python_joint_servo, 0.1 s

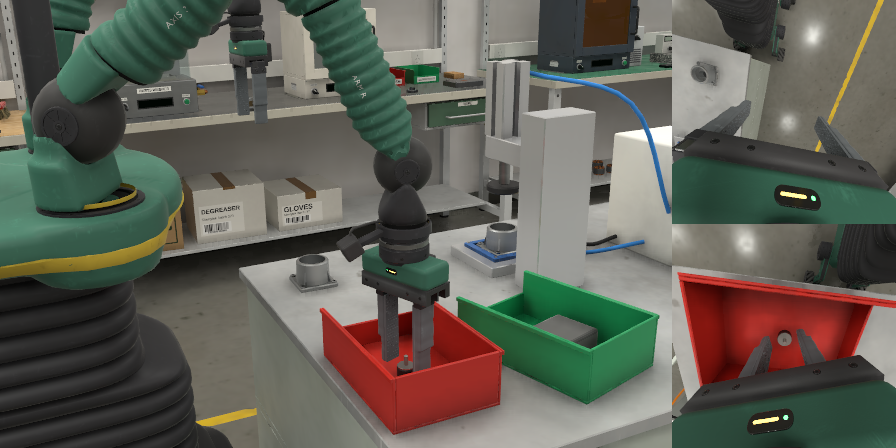R joints 31 43 5 113 -8 23 -39, 416 -375 873, 1 0 -100, -33 94 0, 44. L joints 10 9 -2 112 0 59 -13, 421 276 1109, 0 0 -100, 0 100 0, 110. Torso joints 703. Base. Camera 3 -1142 1341, 37 88 -31, 92 -40 -4
right.servo_j([0.540, 0.752, 0.087, 1.980, -0.143, 0.407, -0.686])
right.gripper.move(0.044)
left.servo_j([0.182, 0.161, -0.041, 1.959, 0.008, 1.022, -0.227])
left.gripper.move(0.110)
torso.move(0.703)
base.move(0.000, 0.000, 0.000)

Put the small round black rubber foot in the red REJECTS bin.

right.servo_j([0.556, 0.645, 0.108, 1.999, -0.130, 0.500, -0.697])
right.gripper.move(0.052)
left.servo_j([0.183, 0.159, -0.042, 1.961, 0.009, 1.022, -0.228])
